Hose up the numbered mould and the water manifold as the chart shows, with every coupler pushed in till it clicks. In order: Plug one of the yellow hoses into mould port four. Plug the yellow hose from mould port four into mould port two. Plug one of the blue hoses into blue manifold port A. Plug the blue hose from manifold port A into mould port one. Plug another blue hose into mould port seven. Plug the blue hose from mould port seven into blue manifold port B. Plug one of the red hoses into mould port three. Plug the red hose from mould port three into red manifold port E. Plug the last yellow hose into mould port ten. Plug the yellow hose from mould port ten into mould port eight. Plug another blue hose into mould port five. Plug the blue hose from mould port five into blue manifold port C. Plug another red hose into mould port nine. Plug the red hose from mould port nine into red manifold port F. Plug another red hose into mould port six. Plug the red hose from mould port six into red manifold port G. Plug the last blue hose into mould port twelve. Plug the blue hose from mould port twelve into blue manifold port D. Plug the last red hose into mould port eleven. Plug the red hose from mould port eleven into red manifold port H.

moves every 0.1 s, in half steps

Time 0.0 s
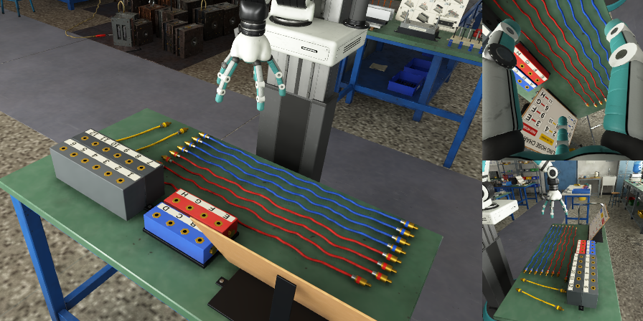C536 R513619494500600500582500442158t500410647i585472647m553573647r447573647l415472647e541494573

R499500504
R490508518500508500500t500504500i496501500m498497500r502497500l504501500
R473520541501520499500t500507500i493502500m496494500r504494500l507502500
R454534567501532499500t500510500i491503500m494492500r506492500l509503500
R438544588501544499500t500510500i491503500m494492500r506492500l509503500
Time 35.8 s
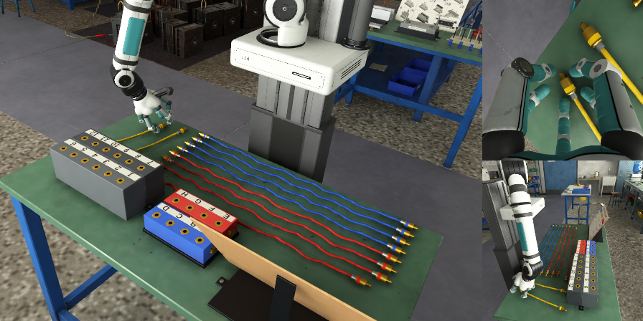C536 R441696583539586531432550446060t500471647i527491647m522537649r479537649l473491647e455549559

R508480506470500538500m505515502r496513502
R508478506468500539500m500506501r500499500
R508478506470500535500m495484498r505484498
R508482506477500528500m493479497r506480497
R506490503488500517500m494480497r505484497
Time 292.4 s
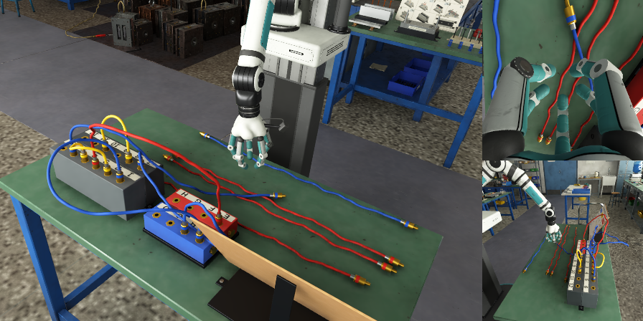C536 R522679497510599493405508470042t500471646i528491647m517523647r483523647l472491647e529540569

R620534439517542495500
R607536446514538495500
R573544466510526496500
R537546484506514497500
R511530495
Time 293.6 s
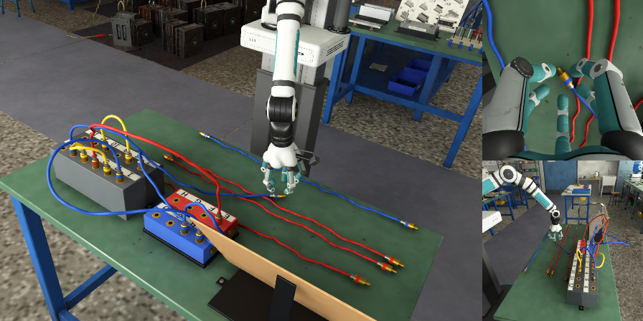C536 R543690487512599501401512495042t500471646i528491647m517523647r483523647l472491647e540556557

hold
hold
R497502503
R487510504499502501500
R479518507
R482524507499502499500
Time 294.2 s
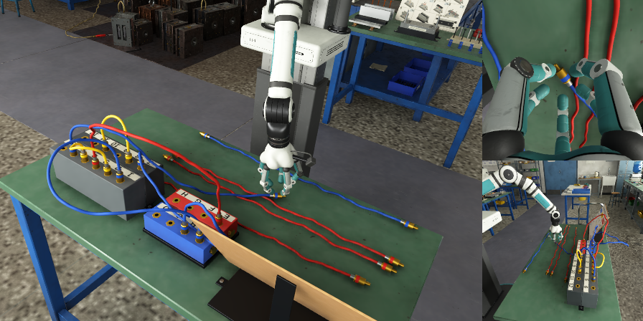C536 R540692487512599500401512496042t500471646i528491647m517523647r483523647l472491647e539557557

R490524504499502499500
R496520501
R499516501
R500514503
R501512501
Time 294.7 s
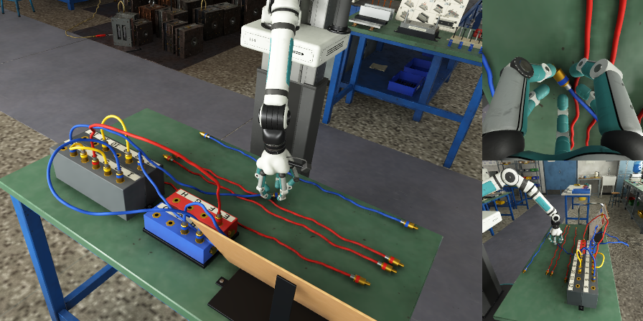C536 R539697487512599500401512497042t500471646i528491647m517523647r483523647l472491647e538560555

R501510501
R501508501
R503508503
R503508503
hold
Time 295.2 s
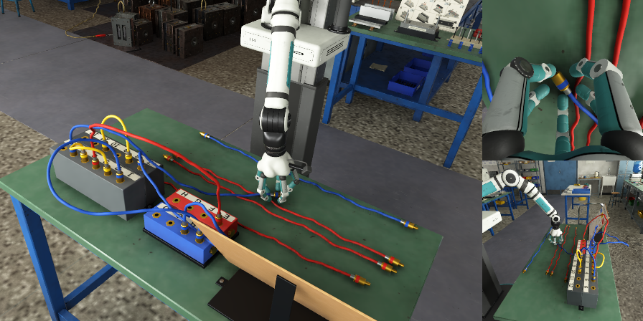C536 R539699487512599500401512497042t500471646i528491647m517523646r483523647l472491647e538561555

hold
hold
R501506504i498500500m500499500r501498500l502501500
R501508504i495501500m498497500r503496500l505502500
R501508504501500499500r503496500
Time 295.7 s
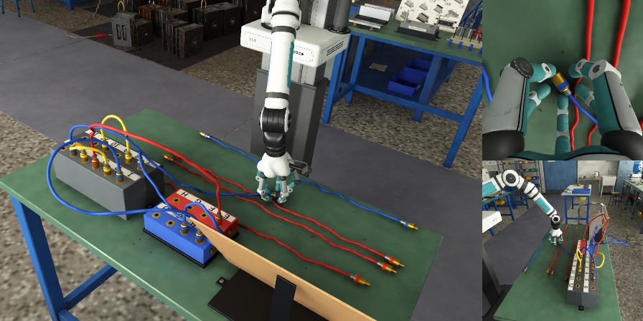C536 R540699487512599499401512497039t500471646i525492647m516522646r485521647l475492647e538561555

Ri495502500m498497501r503496500l505502500
R499506504500502494500i495502500m498498501r503495500l505502500
R499506504500502489500i495502500m498498501r503495500l505502500
R497506506502504479500i494502500m498497501r503495500l506502500
R496504504502508470500i494502499r504495499l506502499
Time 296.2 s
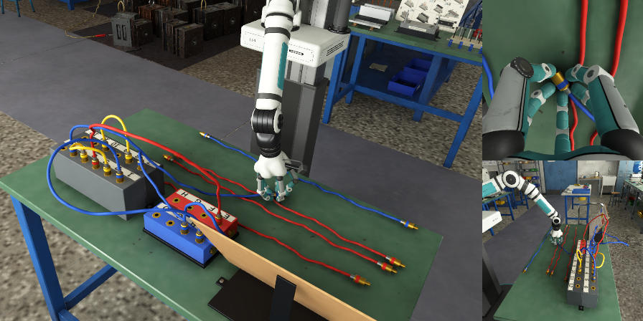C536 R539699487523597499403523499030t500471646i518494647m512516645r488515647l482494647e535563555

R494502503502508465500i494502499m501502501r501500499l506502499
R496502504499508462500i494502500l506502500
R496502504498510458500m502504501l503501500
R494502503498510458500t500502499i497501498m498499500r504496498l503500498
R493502504496510459500t500503499l503500497
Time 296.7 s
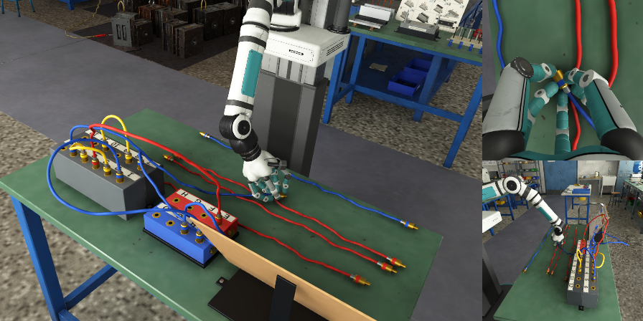C536 R539699487555583495417556507029t500472646i513496647m512516645r488514646l486496647e524570555

R493502504496510459500
R494502503494510459500
R494500503494510459500
R494498503494510459500
R493496504494510459500
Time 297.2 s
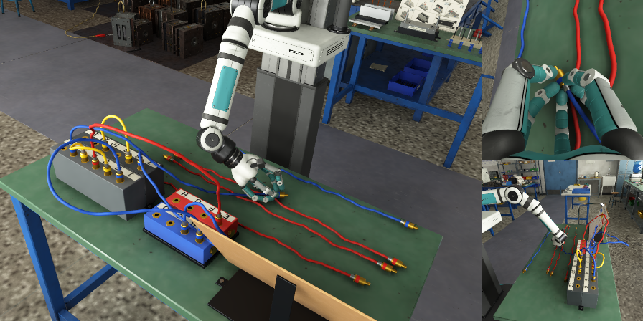C536 R538697487581557486444582510025t500474645i512496645m513514646r489512646l488496645e513582556

R494492506491510459500
R497492506491510462500
R499496504495506474500
hold
hold
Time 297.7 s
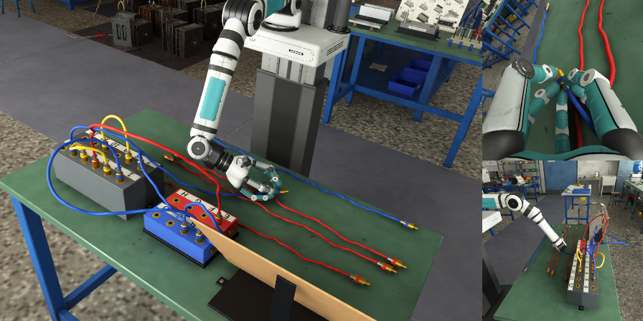C536 R537695487590538478462592507025t500474645i512496645m513514646r490512646l488496645e508591557

hold
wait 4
Rt500503499i495501498m495498498r505496497l504502498
Rt500507498i490503495m492493495r508492494l509503495
Rt500508496i488504493m490491493r510489492l512504493
Rt500507497i490503494m490492493
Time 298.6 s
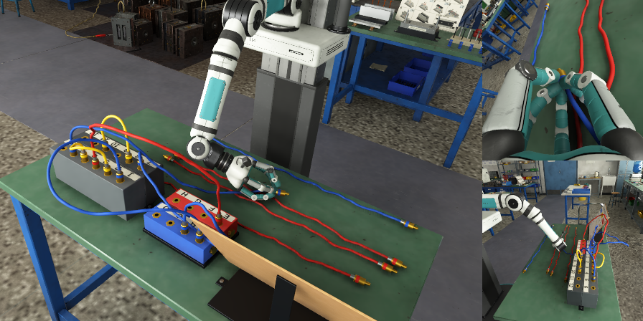C536 R537695487590538478463592507016t500481643i506497643m513510644r491509645l493496642e508591557

Rm490493494r510490493l509504495
Rt500502500
Ri492504495
hold
Rt500502499m489493494
Ri491504494r510490492l508505495
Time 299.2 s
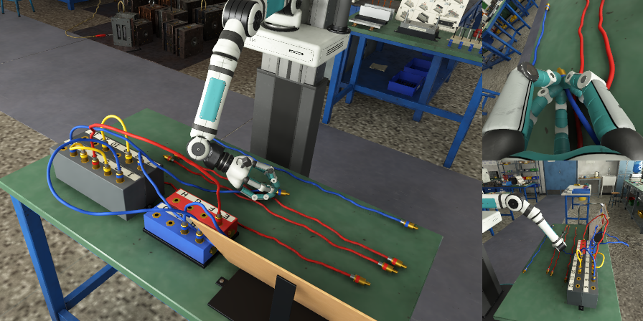C536 R537695487590538479463593508014t500483642i506497643m512509644r490508645l495496643e508592557

hold
hold
Rr511491493l508504495
hold
hold
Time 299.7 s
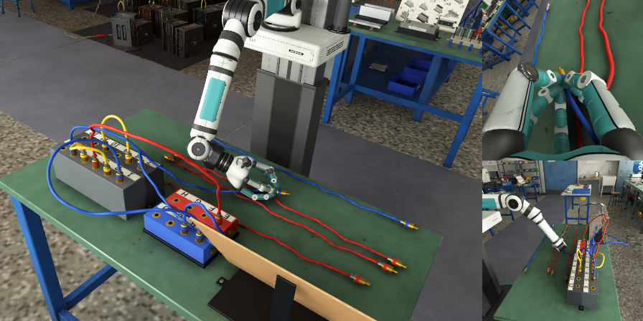C536 R537695487590538479463593508013t500484642i506497643m512509645r490507645l495497643e508592557

Rt500502500
Rr511491492
Ri490504495l508504495
Rt500502499i490505494m489492494l509505495
Ri489505494r512491492
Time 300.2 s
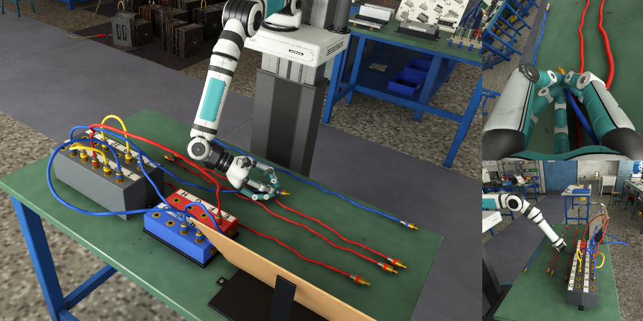C536 R537695487590538479463593508013t500484643i506497644m512509645r490507646l495497643e508592557

Rt500503499m489492493r512490492
Rl510505494
Ri489505493m488492492r512490491
Rt500503499i488505493m488491493r513489491
Rl511505493
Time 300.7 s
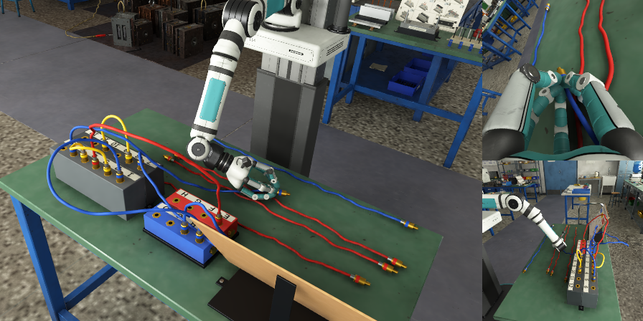C536 R537695487590538479463593508012t500485643i506497645m512509646r490507646l495497644e508592557

hold
Rt500504498i487505492m488490492r513488490
hold
Rl512505492
hold
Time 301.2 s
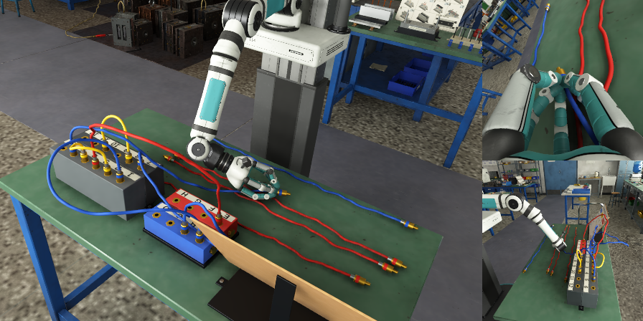C536 R537695487590538479463593508012t500485643i506497645m512509646r490507647l495497645e508592557

Rr514488490
hold
Rm488490491
R503504509503500509500
R507508516505500523500
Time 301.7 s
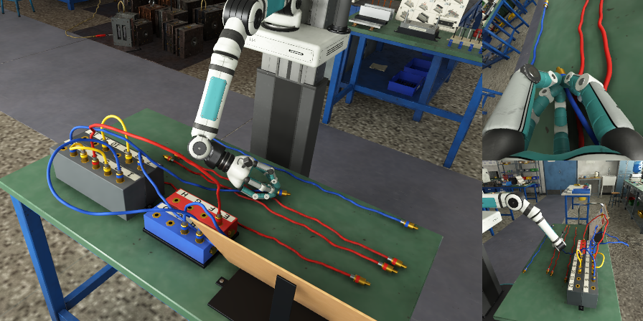C536 R538696488588542479459591509012t500485643i506497645m512509646r490506647l495497645e508590557

R510510521508500534500
R511510526508500540500
R511510526509500538500
R508510523508500534500m488491492
R505510514505500523500t500501500i491504495m491496496r511492493l507504496
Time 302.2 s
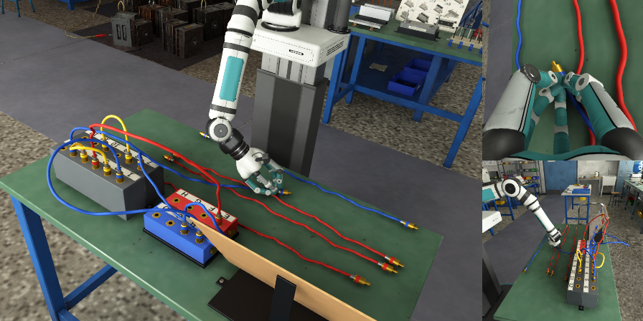C536 R539699494570569482433572515010t500485643i506497645m511506645r490506647l495496645e515572557

R503506509t500499501i494503497m493500498r509495495l504503498
Rt500494503i503501501m498506502r504502500l496501502
Rt500499503
Rt500502502
Rt500505500r503500499
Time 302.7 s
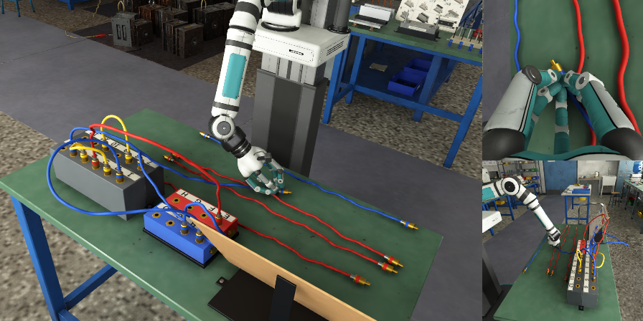C536 R540699494569571483431571515013t500482647i507495646m511507645r491508648l493495646e516570557

Rt500506500
Rt500507499i502502501
Rt500507499
Rt500508499
Rt500509498
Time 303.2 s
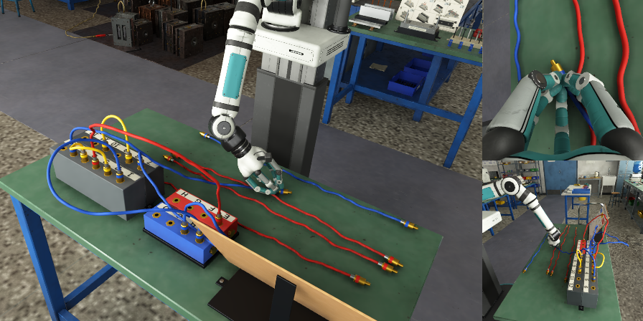C536 R540699494569571483431571515011t500486649i508496646m512507645r491509648l492497646e516570557

Rt500510498
Rt500507496i499502499m496503500r505497497l502501499
Rt500511494i494503496m492498497r508492494l507503496
Rt500512494i492504496m491496497r509491494l509503496
Rt500511494m492497497l508503496
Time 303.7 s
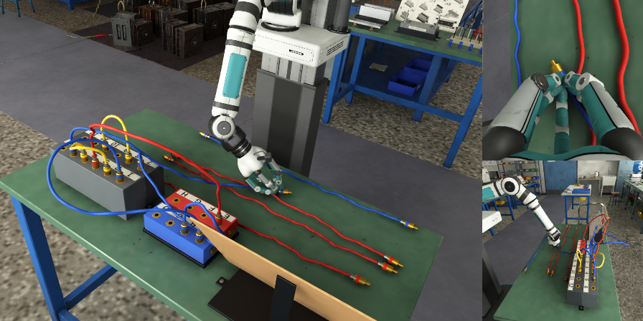C536 R540699494569571483431571515009t500488649i507497646m511507646r492509648l493497646e516570557

Rt500510495i494503497m494497498r507492495l506502497
Rt500504496i500501498m497501498r504497496l501501498
Rt500492498i511498500m502509500r497506498l489497500
Rt500485499i519495501m506514501r492513499l481494501
Rt500484499i520495501m507516502r491514499l480494501
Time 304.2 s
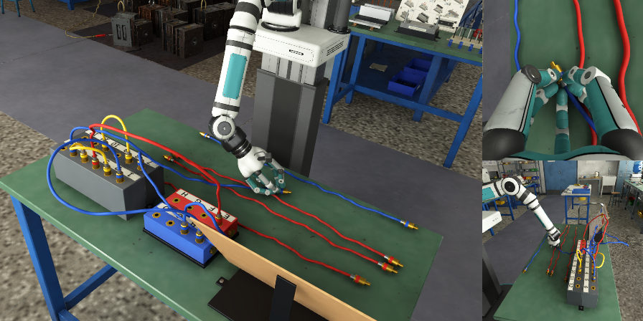C536 R540699494569571483431571515020t500478648i518493646m513508642r489512645l482494646e516570557

Rt500490499i514497501m508518504r491515501
Rm507521505r492516502
Rm506522506r492516504
Rm506523506r492516504l499500500
Rm506524507r493517505
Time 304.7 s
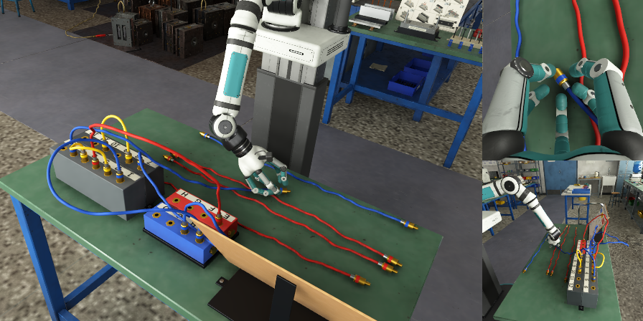C536 R540698494568571483431570515034t500471646i527491646m515516642r484519643l472491646e517569557

R499512504500500500500m507525507r493517505
R499508504501496510500m507526507r494517505
R501502504501492521500m508526507r494517505
R503496503502490531500m507526506
R506492503502488537500m506524505r496513504
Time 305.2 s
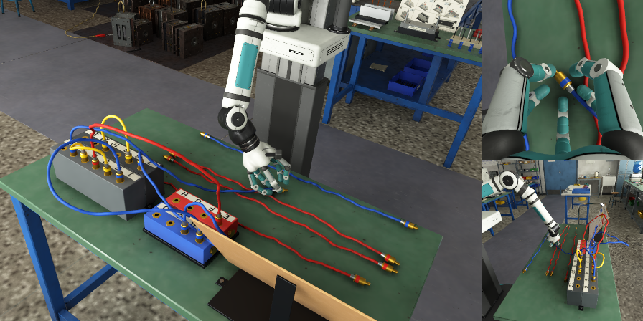C536 R540696494555583488418556511050t500471646i527491646m519528647r480530648l472491646e521563558

R507488502502486540500r498509503
R506486500505486540500m504513502r500504501
R506482500507486541500m501504501r503493499
R506480500505484540500m497486498r504488497
R507480499505486534500m495481497r504489497
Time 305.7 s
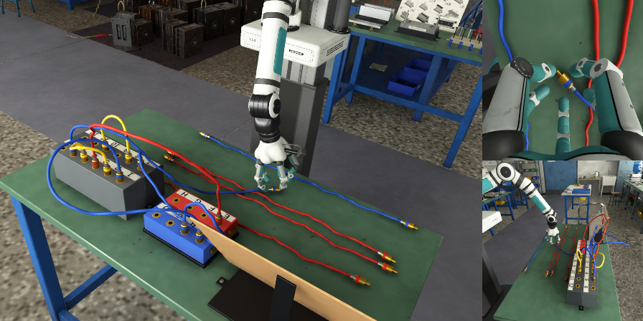C536 R541692494522597497403522500054t500471646i528491646m521536649r481528648l472491646e534553559

R506486500505490528500r503493498
R503492500504494518500m497491498
hold
hold
hold
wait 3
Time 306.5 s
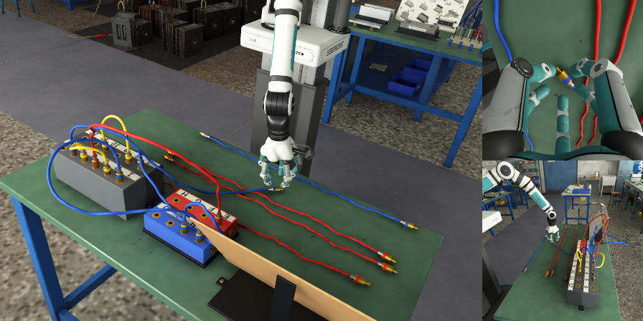C536 R541691494512599500401512497042t500471646i528491646m517524647r483524647l472491646e540551560

R500502503
hold
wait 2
R487518504500490500500
R474534505501482499500
R480532505500486497500
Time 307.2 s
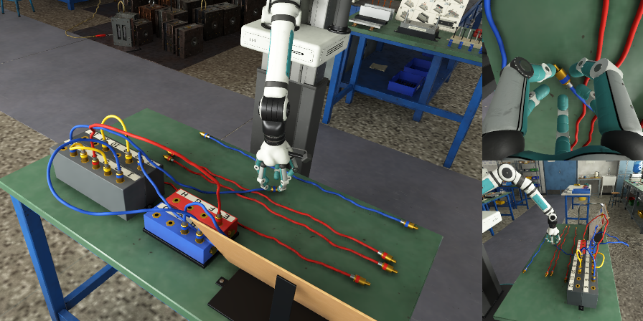C536 R538695495513599502401513489042t500471646i528491646m517524647r483524647l472491646e538554558

R493520501
R500514503
R501514504
R503512503
R503508500
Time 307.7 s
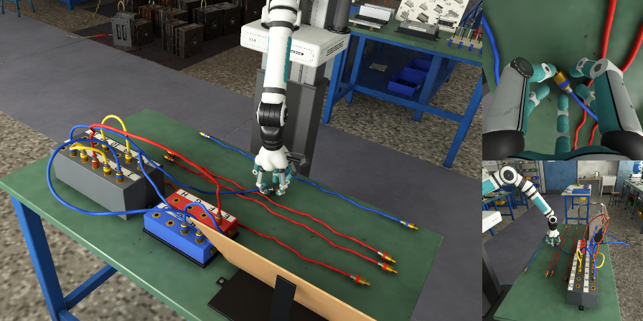C536 R538699495513599501402513488042t500471646i527491646m517524647r483524647l472491646e537557557

R501506501
R501506501
R503506503
R500504503
hold
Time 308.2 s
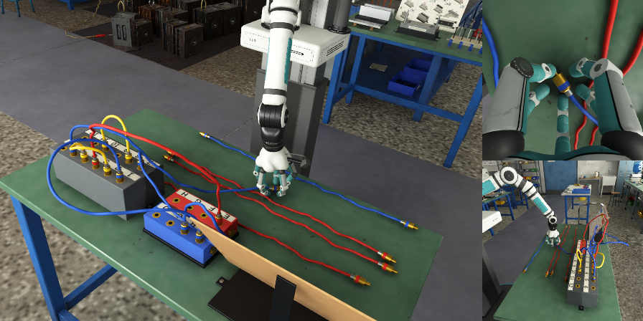C536 R539700495513599501402513488042t500471646i527491646m517524647r483524647l472491646e538558556

Rt500500501
hold
hold
hold
hold
Rt500503500i499501500m498498500r501499500l501500500
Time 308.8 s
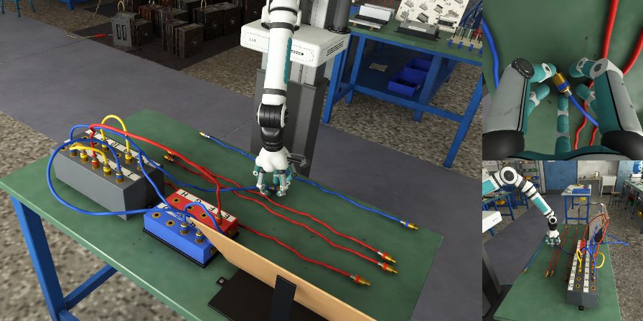C536 R539700495513599501402513488042t500471647i527491646m517524647r483524647l472491646e537558556

R499504501t500506499i496502500m497495499r503496500l504501500
Rt500506499
R499504501500502500500t500506500i496501500m497496500r503496500l504502500
R499502501500502497500t500505500i496501500m497497500r503496500l504502500
R499502501500502494500t500505500i496501500m497497500r503496500l504502500
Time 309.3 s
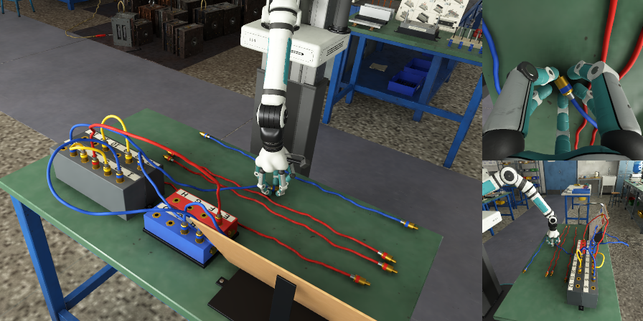C536 R539700495514599501402514489030t500478647i523493646m514519647r487519647l477493647e537558556

R497502503502508484500t500506500i496501500m500500499r503496500l505501500
R494500503503514475500i495501500r500499500l505501500
R491500503502518465500t500501499i495501500l505501500
R493500501501518460500i495502500m499500500l505502500
R493500501498520458500i495502500m500501501l505502500
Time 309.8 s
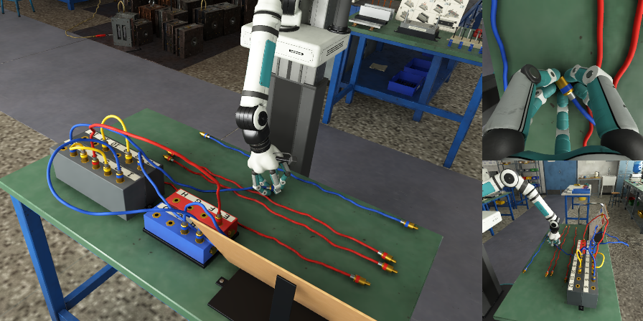C536 R538699495538593500407538501028t500480647i517494647m515519646r487517647l483494647e528561556

R494502503498520458500i495502500l505502500
R493502504495520457500i499501499m500501500r501499499l502500499
R494504506495520457500t500503499i496502498m497498499r503496498l504501498
R496506507494520456500l504501497
R498504507492520457500i496501498
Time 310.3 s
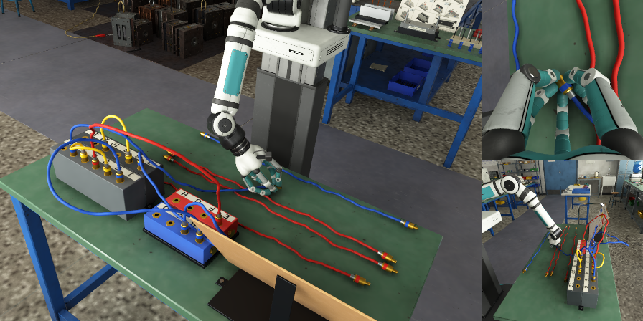C536 R537698494568572486429569514024t500481646i514495647m516515646r488515646l485496647e515569557

R498502507491520459500
R498500507489520457500
R496498507486520457500
R497494508486520460500m496503500
R500496506492512474500t500501500
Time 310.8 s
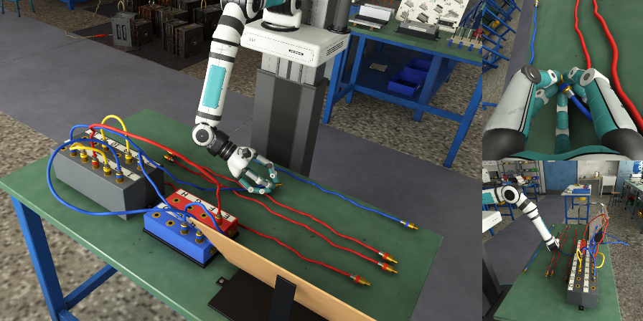C536 R536695495584541465461591515023t500483646i514495647m516514646r488515646l486496646e506580559

hold
hold
Rl504501499
Rt500502499i495502498m495499499r504497499l506501498
Rt500505497i490503495m492495496r506493496l510503495
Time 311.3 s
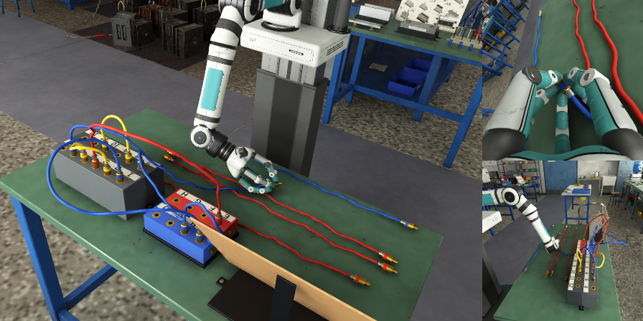C536 R536695495585538464465592514022t500484646i514495647m516515646r488515646l486496647e505581559

Rt500509495i485505491m489491493r510488492l515504491
Rm489491493l516505491
hold
Rl515505491
hold
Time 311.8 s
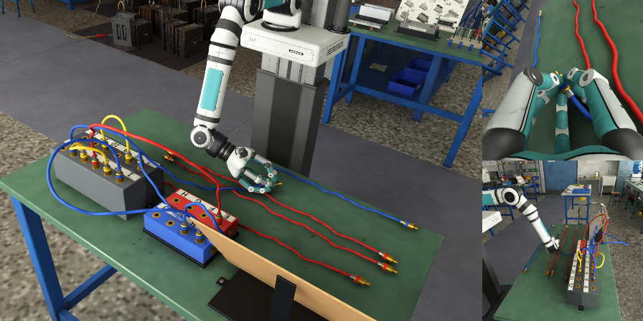C536 R536695495585538464465593514017t500488643i512495646m515514645r489513646l487496647e505582559

R500498503497500500500
R503476503480496517500
R501452501463490536500
R494440500451484550500t500503498i487505492m490493494r509491493l514504491
R483442497448480556500t500501500i490504494m492495496r507493495l511503494
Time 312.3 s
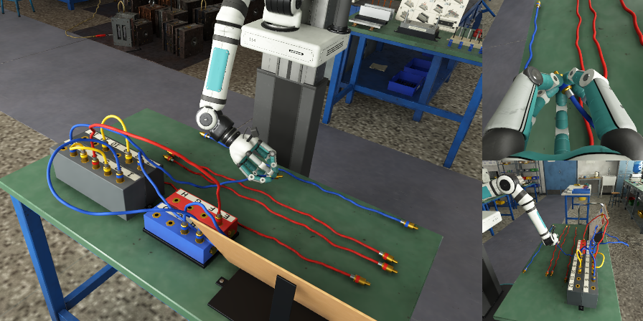C536 R535685494576550458440578485017t500488643i512495646m514514645r488513646l487496646e508567562

R469452491450476560500
R456462487451472562500
R447472482452470563500t500502499r508494495
R439478481457470564500l511505493
R434482478461468566500t500503498i488504493m492493495r509493494l512505492
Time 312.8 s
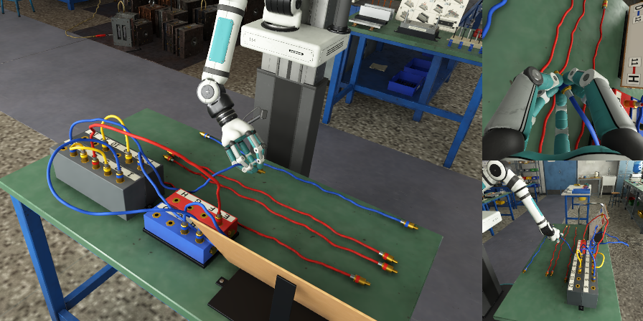C536 R521677489553568449420519442017t500488644i513496646m514515645r488512646l487495647e512549568

R432482476462466567500t500504497i487504492m492492494r510492493l514506491
R431484478465464567500t500505497i486505491m491491493r511490492l515506490
R431484478469464569500
R428484472474464570500
R427486465476464568500m491491494
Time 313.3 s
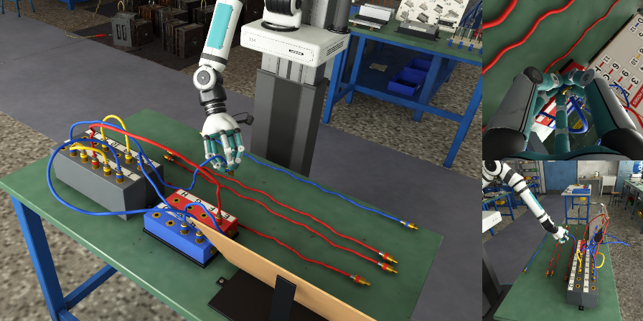C536 R501673481525577441454456423017t500489643i512496646m514514645r488512645l487496646e513543572

R423490452482468559500
R424494440488476545500
R434498433493488527500l515505491
R443502430497496511500
R446502427499500504500
